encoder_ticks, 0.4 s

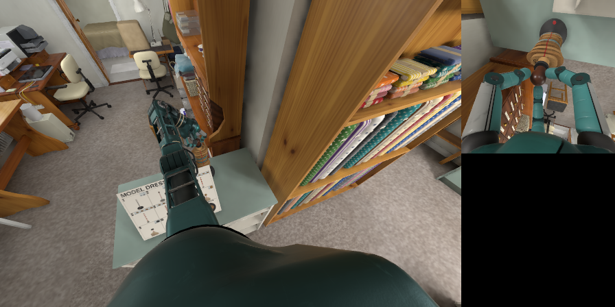R joints -2 60 43 -51 -112 -72, 656 -92 1104, 14 -22 -97, 48 87 -13, 30, tips 0 -23 152, 20 12 152, -21 12 152. Torso joints 794. Base. Head -24 52. Camera 99 -31 1682, 56 -25 -79, -41 -91 0
2026,2736,2540,1470,777,1233,30,0,-23,152,20,12,152,-21,12,152,794,0,0,2048,1773,2641

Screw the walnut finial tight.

2047,2568,2898,1525,945,825,33,0,-25,152,21,13,152,-22,13,152,794,0,0,2048,1773,2641
